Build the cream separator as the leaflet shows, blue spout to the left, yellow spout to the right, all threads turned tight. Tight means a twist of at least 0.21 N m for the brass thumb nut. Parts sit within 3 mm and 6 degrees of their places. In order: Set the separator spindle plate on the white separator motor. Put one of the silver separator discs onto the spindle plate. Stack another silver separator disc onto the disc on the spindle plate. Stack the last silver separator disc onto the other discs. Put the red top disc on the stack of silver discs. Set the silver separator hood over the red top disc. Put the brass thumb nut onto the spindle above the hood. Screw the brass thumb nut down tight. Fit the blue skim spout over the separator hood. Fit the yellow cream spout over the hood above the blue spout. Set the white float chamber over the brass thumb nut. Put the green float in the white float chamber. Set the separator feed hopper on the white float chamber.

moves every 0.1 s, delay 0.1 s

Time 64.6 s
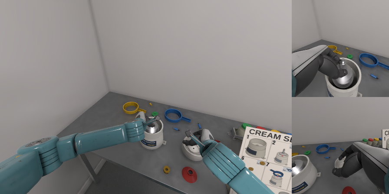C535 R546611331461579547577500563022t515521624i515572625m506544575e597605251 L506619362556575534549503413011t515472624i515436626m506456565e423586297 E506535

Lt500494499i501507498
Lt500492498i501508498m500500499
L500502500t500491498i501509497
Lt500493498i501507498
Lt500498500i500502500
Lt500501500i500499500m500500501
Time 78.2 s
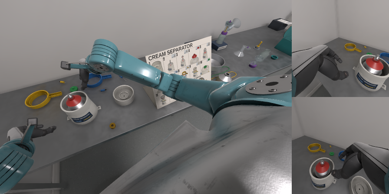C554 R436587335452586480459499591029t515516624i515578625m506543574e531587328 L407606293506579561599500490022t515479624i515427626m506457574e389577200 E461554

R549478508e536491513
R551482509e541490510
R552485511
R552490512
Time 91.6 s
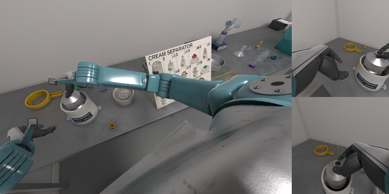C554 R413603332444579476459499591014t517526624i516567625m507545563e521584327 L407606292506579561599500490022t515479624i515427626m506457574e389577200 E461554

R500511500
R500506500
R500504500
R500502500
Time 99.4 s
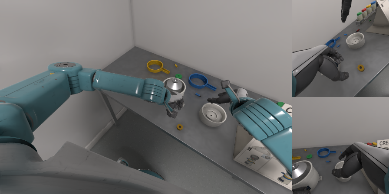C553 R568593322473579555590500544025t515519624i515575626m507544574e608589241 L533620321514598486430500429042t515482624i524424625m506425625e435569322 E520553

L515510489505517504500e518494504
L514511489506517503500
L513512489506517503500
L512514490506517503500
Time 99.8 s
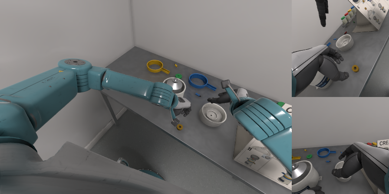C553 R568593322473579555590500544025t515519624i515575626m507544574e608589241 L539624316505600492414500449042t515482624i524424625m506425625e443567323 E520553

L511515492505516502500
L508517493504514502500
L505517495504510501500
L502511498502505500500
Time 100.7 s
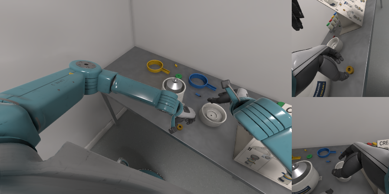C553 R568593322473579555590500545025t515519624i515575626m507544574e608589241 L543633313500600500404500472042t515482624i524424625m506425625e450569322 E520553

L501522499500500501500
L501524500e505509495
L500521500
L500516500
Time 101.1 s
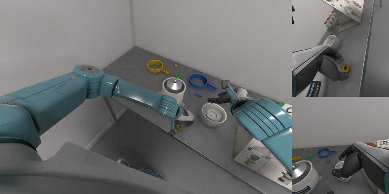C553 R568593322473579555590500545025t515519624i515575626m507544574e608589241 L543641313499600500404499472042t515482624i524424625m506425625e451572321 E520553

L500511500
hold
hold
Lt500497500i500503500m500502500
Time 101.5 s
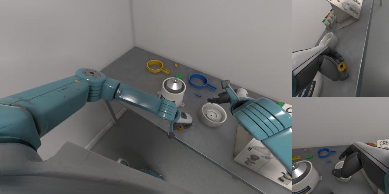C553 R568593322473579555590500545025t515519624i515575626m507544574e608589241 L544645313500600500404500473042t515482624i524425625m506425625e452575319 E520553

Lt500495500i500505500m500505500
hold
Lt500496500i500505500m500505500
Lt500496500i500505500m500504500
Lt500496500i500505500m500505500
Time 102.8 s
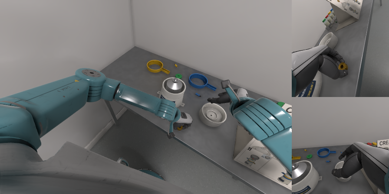C553 R568593322473579555590500545025t515519624i515575626m507544574e608589241 L544645313500600500404500472023t515473625i524436626m506435625e452575319 E520553

Lt501487497i499507498m500507498
hold
L500501500
R501498500 L500499500
R504487499 L499489501
R508475497 L498477502500499500500
R512463495e510483510 L496472504500493500500
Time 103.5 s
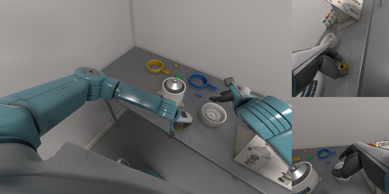C553 R569589321473579555590500545025t515519624i515575626m507544574e608588242 L543642313500600500404500472022t515473625i524436625m507435626e451574320 E520553

R517455494e513478511 L493473505500486500500
R522455492e514477507 L492475507501482500500
R525461491e519475500 L491476507501482500500
R524473491e523474489 L490477508500482500500
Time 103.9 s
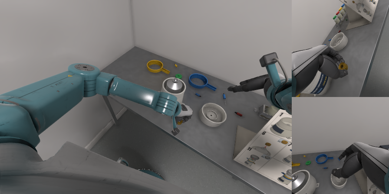C553 R578571319472579555589500545025t515519624i515575626m507544574e613580246 L540631315500600500412500453022t515473625i524436625m507435626e449571321 E520553

R521485493e521478483 L490478509500482500500
R513494496e513487486 L489478508500482500500
L488479508500482500500
L488478510500482500500
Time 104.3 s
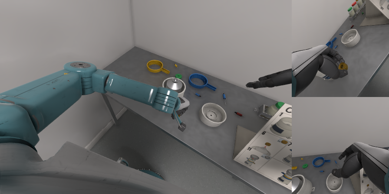C553 R585566316473579555590500545025t515519624i515575626m507544574e621571241 L535621319500600500428500431022t515473625i524436625m507435626e447569322 E520553

L488479510500482501500e502492504
L488479510500482501500e502491504
L488480510500482500500e502493503
L486481511500482500500
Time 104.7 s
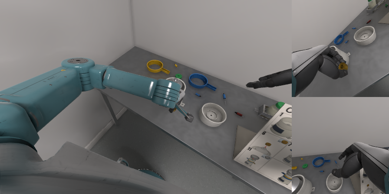C553 R585566316473579555590500545025t515519624i515575626m507544574e621571241 L530612323500600500449500414022t515473625i524436625m507435626e447566323 E520553

L485481511500482501500
L485481512500482501500
L485483512500482500500
L484484512500482500500
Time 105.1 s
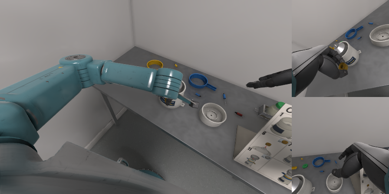C553 R585565316473579555590500545025t515519624i515575626m507544574e621570241 L523604328500600500474500403022t515473625i524436625m507435626e447564324 E520553

L484485513500482500500e499487504
L483486514500482501500e498480506
L482487514500482501500e497479506
L481489514500482500500e495481505
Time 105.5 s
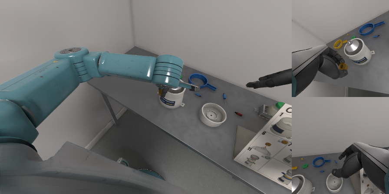C553 R585566316473579555590500545025t515519624i515575626m507544574e621571241 L516598334500600499501499400022t515473625i524436625m507435626e446559326 E520553

L481491515500482500500e494482504
L481492516500482500500e493483503
L480494515500483501500e492483503
L481496515500483501500i499505499m499507497e493485502
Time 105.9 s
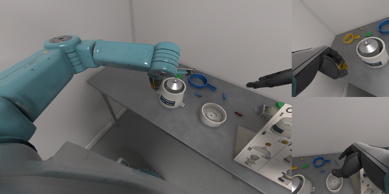C553 R585566316473579555590500545025t515519624i515575626m507544574e621571241 L508594340500600500528499404022t515473625i524436625m507435626e443551328 E520553

L483497514500485500500e495487501
L490498508501491500500e496492501
hold
L500500500
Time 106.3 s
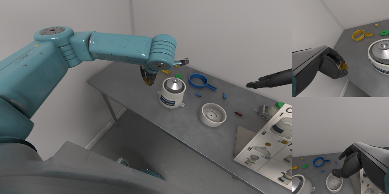C553 R585566316473579555590500545025t515519624i515575626m507544574e621570241 L502593344500600500544500410022t515473625i524436626m506436625e440546328 E520553

hold
B500499500
B502493496
B504483489
B507470482
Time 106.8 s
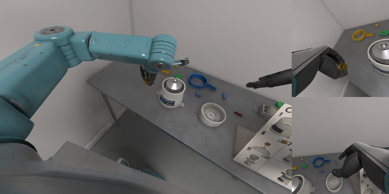C553 R585565316473579555590500545025t515519624i515575626m507544574e622571241 L502593344500600500544500410022t515473625i524436626m506436625e441546328 E520553

B509459476
B511450471
B512444467
B513441465
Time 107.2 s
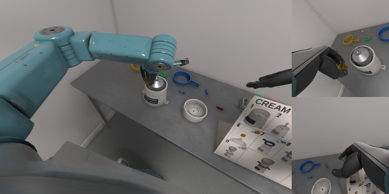C553 R585565316473579555590500544025t515519624i515575626m507544574e621570241 L502593344500600500544500410022t515473625i524436626m506436625e441546328 E520553

B513440464
B512442465
B511447468
B510454472
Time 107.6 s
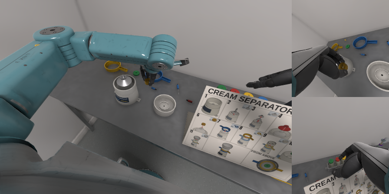C553 R585566316472579555590500545025t515519624i515575626m507544574e621570241 L502593344500600500544500410022t515473625i524436626m506436625e440546328 E520553

B508463478
B506474484
Lt500487496 B503486491
hold
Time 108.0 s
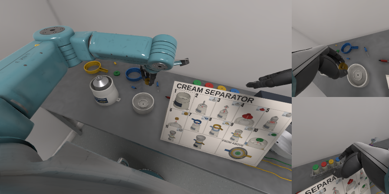C553 R585566316472579555589500545025t515519624i515575626m507544574e620571241 L501593344499600500544500410022t515473625i524436626m506436625e440546328 E520553

hold
hold
hold
hold
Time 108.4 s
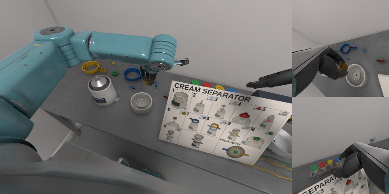C553 R585565316473579555590500545025t515519624i515575626m507544574e622571241 L502593344500600500544500410022t515473624i524436626m506436625e441546328 E520553

hold
hold
L487500504500496500500e490491500
L473500508500491500500e480482500
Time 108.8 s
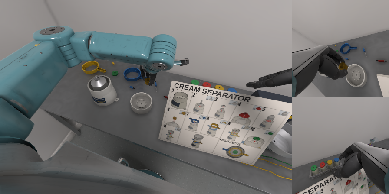C553 R585566316473579555590500545025t515519624i515575626m507544574e621571241 L502593344500600500544500410022t515473624i524436626m506436625e441546328 E520553

L460500512500487500500e471476498
L452501514500484500500e466474495
L448500515500482500500e465473493
L447501515500482500500t499488497i499506498e465473490
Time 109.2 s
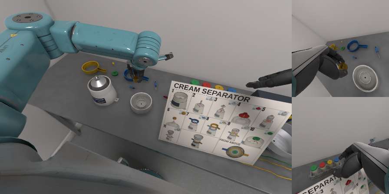C553 R585566316473579555589500545025t515519624i515575626m507544574e621571241 L486594349500600500559500419022t515473624i524436626m506436625e429537327 E520553

L447501516499482500500e466482488
L447500516500482500500e466494487
L447502515500482500500e469501487
L448502516500482500500
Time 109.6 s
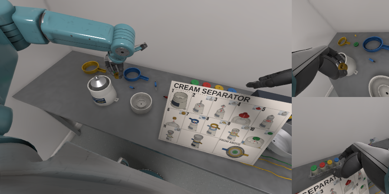C553 R585566316473579555590500545025t515519624i515575626m507544574e621571241 L463594355501600500579499438022t514473624i524436625m506436625e414530322 E520553

L450502515500483500500
L453504513500484501500
L464507511500488501500
L476510507500492500500
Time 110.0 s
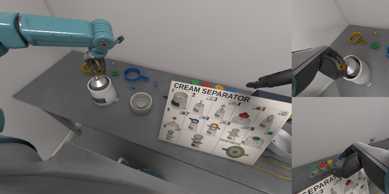C553 R585566316473579555590500545025t515519624i515575626m507544574e621571241 L441595361501600500592499460022t514473624i524437625m506436625e402532316 E520553

L488507503500496500500
hold
Lt502488497
L501499500501500501500
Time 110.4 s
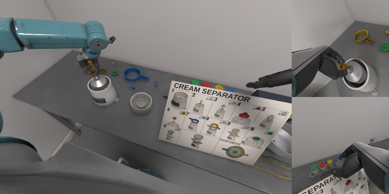C553 R585566316473579555590500545025t515519624i515575626m507544574e621571241 L434598363501600500595499468022t514473624i524437625m506436625e400534314 E520553

hold
L500500500500500500500
L500501501
L500506502
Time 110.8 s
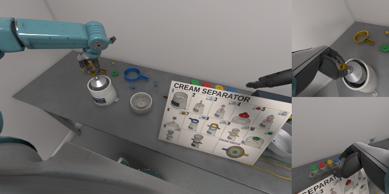C553 R585566316473579555590500545025t515519624i515575626m507544574e621571241 L434598363500600500595500468022t515473624i524436625m506436625e400534315 E520553

L500511503500500499500
L500512502
L500509500
L500506499
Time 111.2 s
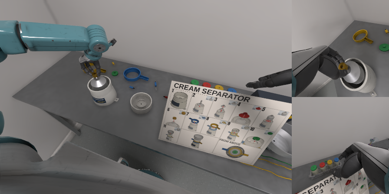C553 R585566316473579555590500545025t515519624i515575626m507544574e621571241 L434602364501600500595499468022t515473624i524436625m506436625e400535315 E520553

L500505500e503498502
hold
hold
L500501500
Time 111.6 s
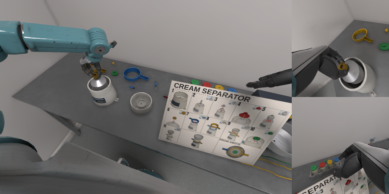C553 R585565316473579555590500545025t515519624i515575626m507544574e621570241 L434603364501600500595499468022t515473624i523437625m506436625e401534315 E520553

hold
L500501500500503500500t500486497
L500501500500521500500
L500501500500540500500
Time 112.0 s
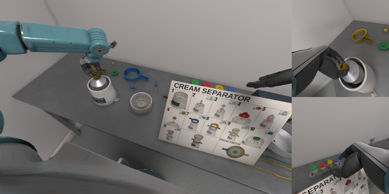C553 R585565316473579555590500545025t515519624i515575626m507544574e621570241 L434603364501600500593499463022t515473624i523437625m506436625e401534315 E520553

L500501500500550499500
L500501500500552499500
L500501500501552500500e466503464
L499501500501551500500
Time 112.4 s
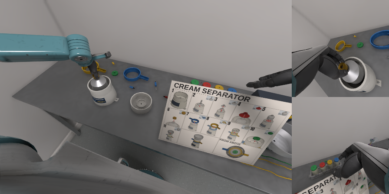C553 R585565316472579555589500545025t515519624i515575626m507544574e621570241 L435603364502600499545498411022t515473624i523437625m506436625e388536304 E520553

L499501500501549499500
L499501500501547499500
L499501500501543500500
L499501501501540500500
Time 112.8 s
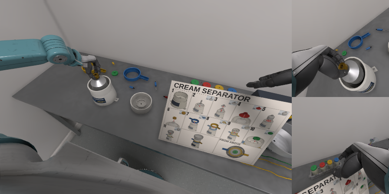C553 R585565316473579555590500545025t515519624i515575626m507544574e621570241 L435603363501600499477499403022t515473624i523436625m506436625e378538291 E520553

L499501501501538499500
L498501501501537499500
L499501501501536500500
L499501501501538500500
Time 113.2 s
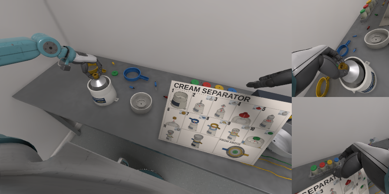C553 R585565316473579555590500545025t515519624i515575626m507544574e621570241 L434603364501600499429500430022t515473624i523436625m506436625e377539289 E520553

L499501501500543500500
L500501501500547499500
L501501501501550499500
L500501501501552499500
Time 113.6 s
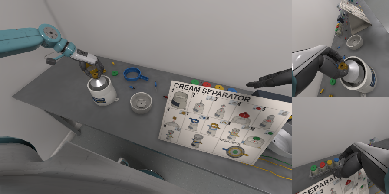C553 R585565316473579555590500545025t515519624i515575626m507544574e621570241 L434603364501600499401501486022t515473624i524436625m506436625e383538298 E520553

L500501500501552500500
L501501500500552500500e544502536
L501501500500552500500
L501501501501552500500e546501528
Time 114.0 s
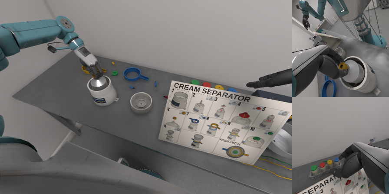C553 R585565316473579555590500545025t515519624i515575626m507544574e621570241 L434604364502600500419501558022t515473624i524436625m506436625e398540314 E520553

L500501500501552500500
L500500500501552501500e536497517
L500500501500552501500
L500500501500549500500
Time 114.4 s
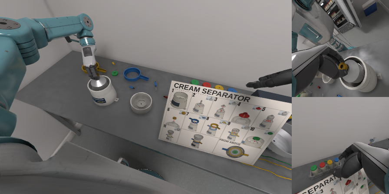C553 R585566316473579555590500545025t515519624i515575626m507544574e621571241 L434604364502600500481500598022t515473624i524436625m506436625e415540323 E520553

L501500500500531500500
hold
L500500500500502500500
hold
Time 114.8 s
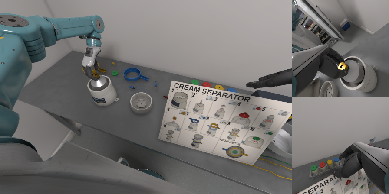C553 R585566316473579555590500545025t515519624i515575626m507544574e621571241 L434604364502600500518500598022t515473624i524436625m506436625e419539325 E520553

Lt498486496i499507498m501507497
Lt499490497i500505499m501505498
Lt500497499i500502499m500502499
Lt501500500i500499500m499500500
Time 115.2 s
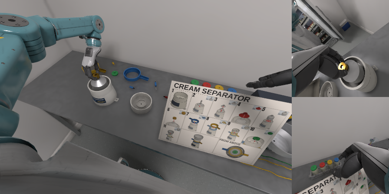C553 R585566316473579555590500545025t515519624i515575626m507544574e621571241 L434604364502600499519500598022t515473624i524436625m507435625e419539325 E520553

Lt501501500i499498500m499499500
Lt500502500i499498500m500498500
Lt500502500i500498500m500498500
Lt500505500i500494500m500495500
Lt500503500i500494500m500495500
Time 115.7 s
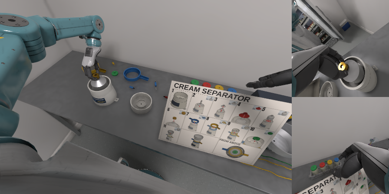C553 R585566316473579555590500545025t515519624i515575626m507544574e621571241 L434604364502600499519500598028t515476624i524433625m506432626e419539325 E520553

hold
Li500499500
L500501500500499501500m501500500
L501501500500493501500
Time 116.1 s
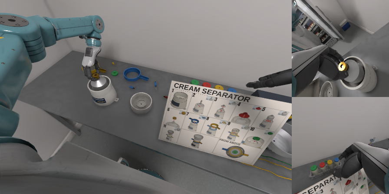C553 R585566316473579555590500545025t515519624i515575626m507544574e621571241 L434604364502600500518500598035t515478624i524428625m506428626e419539325 E520553

L501501499500485501500e499499500
L500501499500470501500
L500501499500456501500
L500500499500450500500
